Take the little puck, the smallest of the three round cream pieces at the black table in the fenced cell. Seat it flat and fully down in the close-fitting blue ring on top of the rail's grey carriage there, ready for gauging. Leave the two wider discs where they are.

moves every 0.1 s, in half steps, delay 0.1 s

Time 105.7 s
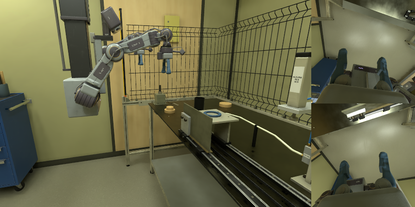C515 R513521472500600500526500403072e450495462 L472512557500600500526500403072e410488565

hold
B500501497
B499502489
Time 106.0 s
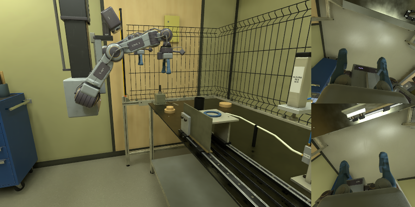C515 R513521472500600500526500403072e450495462 L472512557500600500526500403072e410488565

B498504479
B497505468
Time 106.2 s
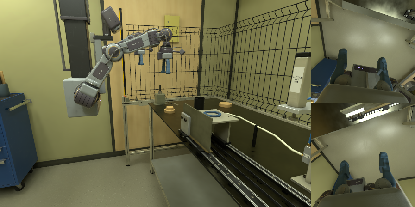C515 R512521470500600500524500403072e449495461 L473512556500600500524500403072e411488565

B496507458
B496509448
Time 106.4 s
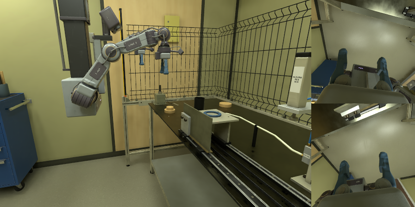C515 R510521465500600500519500402072e446495459 L474512553500600500519500402072e413488565

B495511441
B495512434
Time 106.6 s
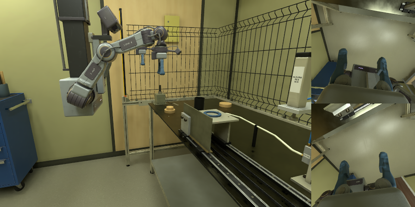C515 R505521457500600500511500401072e441495457 L477512547500600500511500401072e416488565

B494513428
B494514424
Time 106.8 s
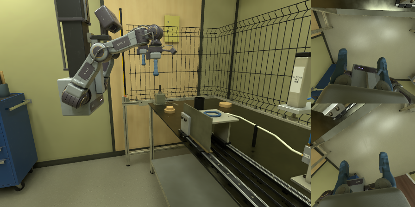C515 R498521447500600500500500400072e435495454 L479512540500600500501500400072e421488564

B494515422
B494515420
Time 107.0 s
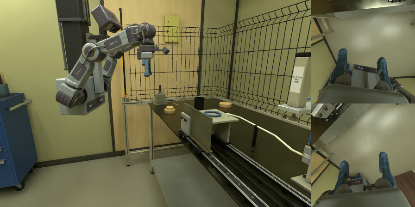C515 R489521438500600500489500401072e427495452 L481512532500600500489500401072e426488563

B494514420
B494514422
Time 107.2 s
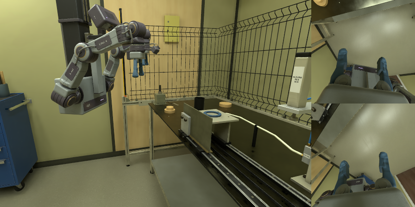C515 R478521429500600500477500403072e419495450 L482512523500600500477500403072e431488561

B494513426
B495513430
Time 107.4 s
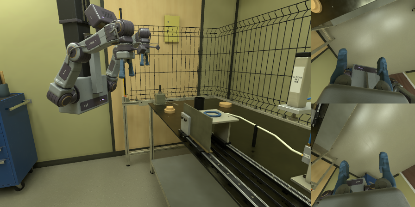C515 R467521421500600500466500406072e411495449 L482512515500600500466500406072e435488558

B495512436
B495510444
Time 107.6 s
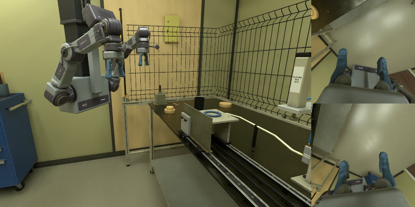C515 R457521416500600500456500410072e403495450 L481512507500600500456500410072e439488555

B496508453
B497507462
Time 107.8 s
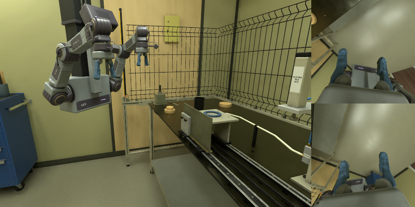C515 R448521413500600500449500414072e397495451 L480512502500600500449500414072e442488552

B498505471
B499503482
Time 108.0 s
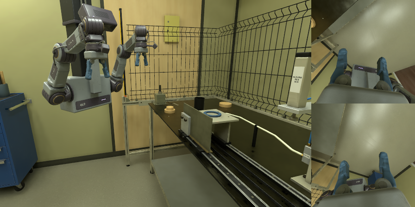C515 R442521411500600500444500417072e393495452 L479512498500600500445500417072e444488550

hold
hold
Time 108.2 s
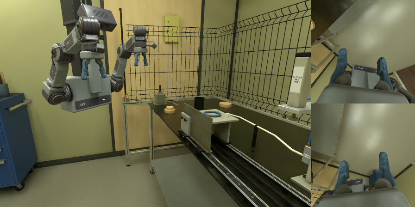C515 R440521410500600500443500418072e391495452 L478512496500600500443500418072e445488549

hold
hold
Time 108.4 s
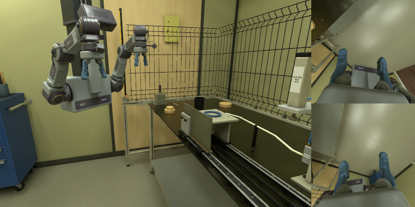C515 R440521410500600500443500418072e391495452 L479512497500600500443500418072e445488549

hold
L506510516500498500500
L515522534
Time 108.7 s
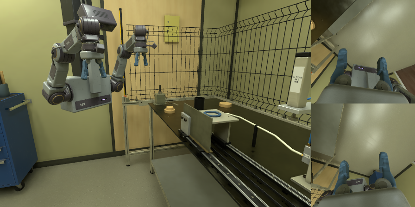C515 R440521410500600500443500418072e391495452 L479512497500600500443500418072e445488549

L527538559500494500500
L538552579500492500500
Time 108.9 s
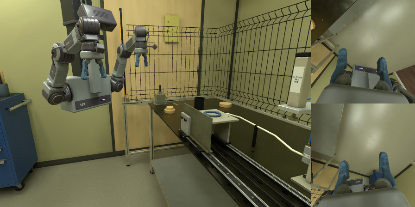C515 R440521410500600500443500418072e391495452 L480513499500600500444500417072e444488551

L546560593500490500500
L548564601500490500500e478492510
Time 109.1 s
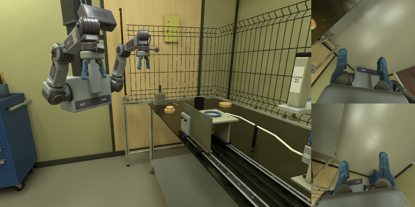C515 R440521410500600500443500418072e391495452 L483518505500600500445500416072e442486554

L546566603502490500500e484496488
L546566603502490502500
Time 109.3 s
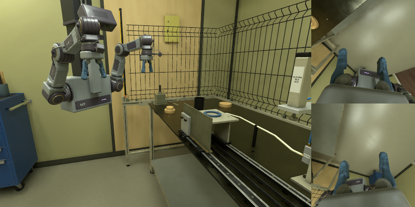C515 R440521410500600500443500418072e391495452 L487524514500600499448499415072e439485556

L546566603502490500500
L546566603500490500500
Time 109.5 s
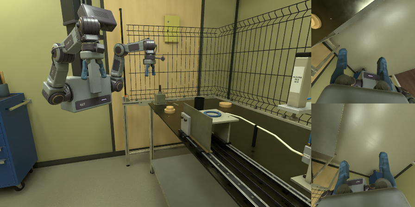C515 R440521410500600500443500418072e391495452 L492530524500600500451499413072e438485554

L546564603502490498500
L548564603502490498500
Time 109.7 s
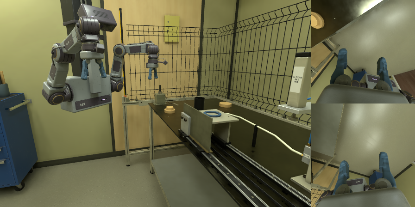C515 R440521410500600500443500418072e391495452 L496536533499600499453499412072e438486550

L550564603502490498500
L550566603502490498500
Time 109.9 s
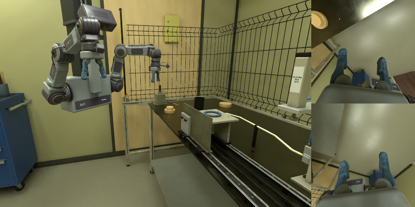C515 R440521410500600500443500418072e391495452 L500542542499600499456498410072e440487547

L550568603504490498500
L548568603504490498500
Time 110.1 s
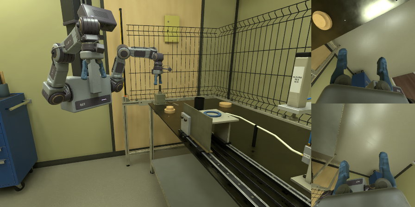C515 R440521410500600500443500418072e391495452 L504548551499600498459498409072e445489546

L548568605504490500500
L550568605504490500500
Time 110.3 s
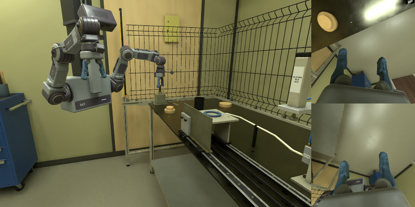C515 R440521410500600500443500418072e391495452 L509554560500600499462499408072e451492547

L550568605502490498500
L550570603502490498500
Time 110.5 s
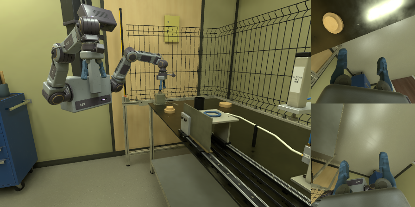C515 R440521410500600500443500418072e391495452 L513560570499600499465499406072e457494550

L548572603502490498500
L548574601502490498500
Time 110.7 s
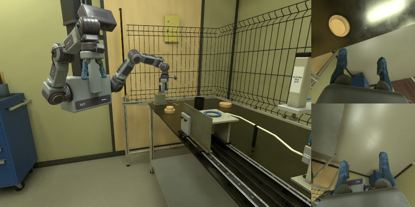C515 R440521410500600500443500418072e391495452 L517566579499600499468499405072e464498556

L546580597502490498500
L544586589502492498500
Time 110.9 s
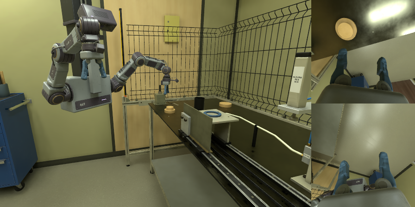C515 R440521410500600500443500418072e391495452 L521572588499600499471499404072e469503562

L535590571
L527588551
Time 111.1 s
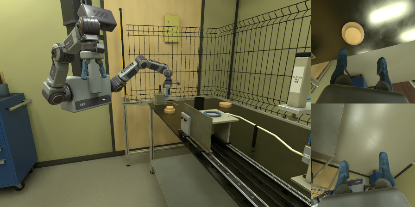C515 R440521410500600500443500418072e391495452 L525580596499600499473499404072e474508569

L517570530
L508546514502500498500
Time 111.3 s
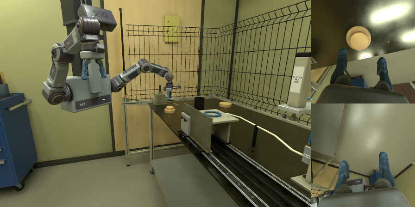C515 R440521410500600500443500418072e391495452 L528588602499600499474499403072e477514574

L504524504
L502512500
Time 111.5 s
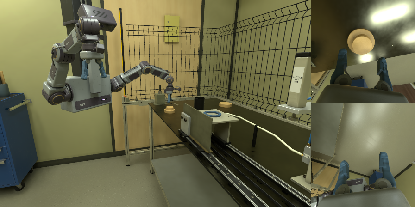C515 R440521410500600500443500418072e391495452 L529593603499600499474499403072e479517575

hold
hold
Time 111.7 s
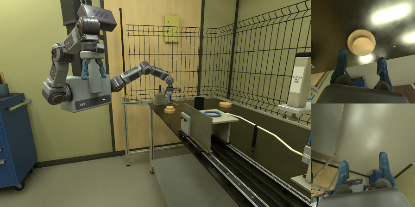C515 R440521410500600500443500418072e391495452 L529594603500600500474500403072e479518575

hold
L502518500
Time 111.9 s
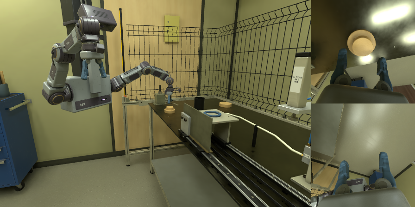C515 R440521410500600500443500418072e391495452 L529594603500600500474500403072e479518575

L502534500
L502548500
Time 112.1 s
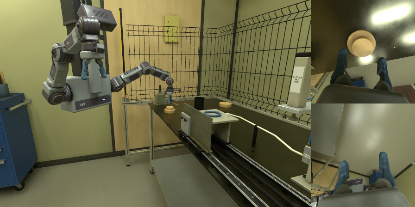C515 R440521410500600500443500418072e391495452 L529596603500600500474500403072e480518575

L502552502
L502548502
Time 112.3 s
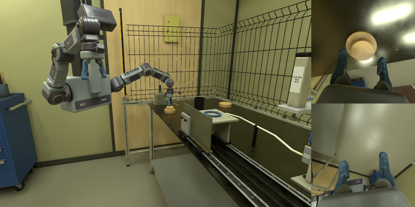C515 R440521410500600500443500418072e391495452 L529600603500600500474500403072e481521575

L502540500
L500526500
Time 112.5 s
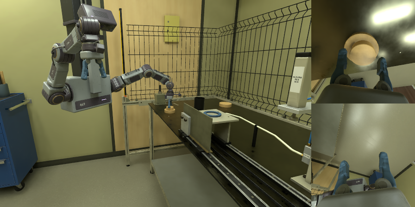C515 R440521410500600500443500418072e391495452 L529604604500600500474500403072e482524575

L500512500
hold
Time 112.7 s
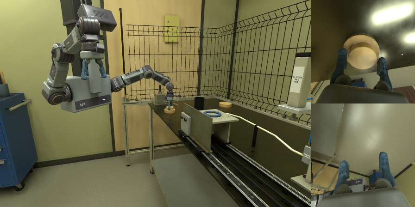C515 R440521410500600500443500418072e391495452 L529607603500600500474500403072e482525575

L500500500500500500460
L500500500500500500460
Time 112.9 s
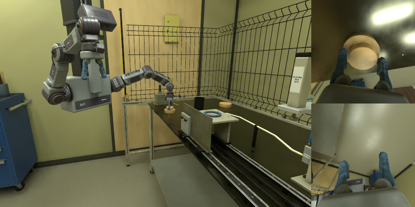C515 R440521410500600500443500418072e391495452 L529607603500600500474500403072e483526575

L500500500500500500460
L500500500500500500460
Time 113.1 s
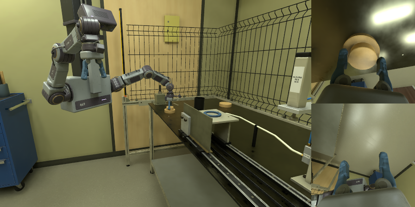C515 R440521410500600500443500418072e391495452 L529607603500600500474500403066e483526575

L500500500500500500460
L500500500500500500490
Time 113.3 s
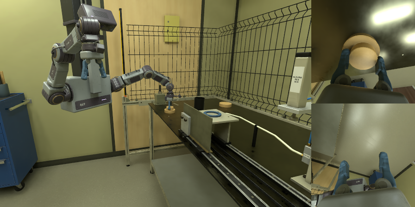C515 R440521410500600500443500418072e391495452 L529607603500600500474500403061e483526575

L500500500500500500490
L500500500500500500490
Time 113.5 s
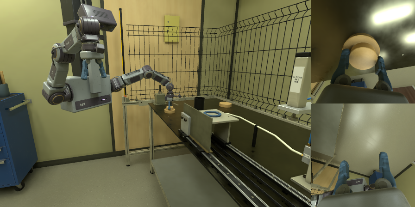C515 R440521410500600500443500418072e391495452 L529607603500600500474500403060e483526575

hold
hold
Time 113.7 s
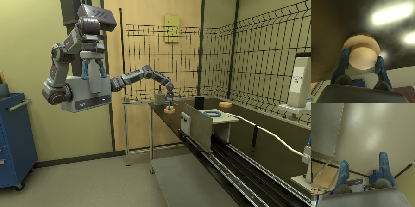C515 R440521410500600500443500418072e391495452 L529607603500600500474500403060e483526575

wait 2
L500486500
L500466500
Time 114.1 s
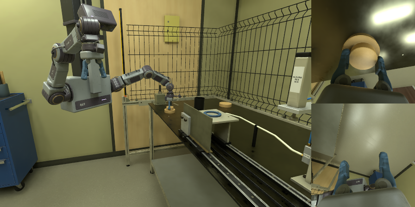C515 R440521410500600500443500418072e391495452 L529607603500600500474500403060e483526575

L502436498
L504412494
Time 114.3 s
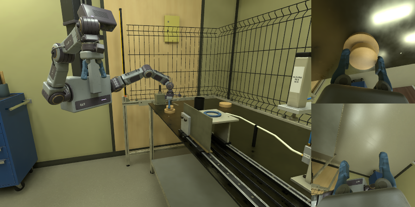C515 R440521410500600500443500418072e391495452 L529604603500600500474500403060e482524575

L508396486
L512390478
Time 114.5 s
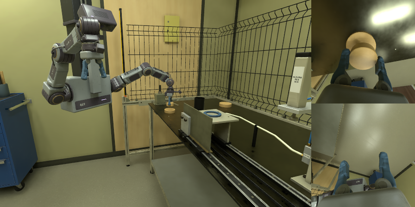C515 R440521410500600500443500418072e391495452 L530595603500600500474500403060e480520575

L517390468
L521394460
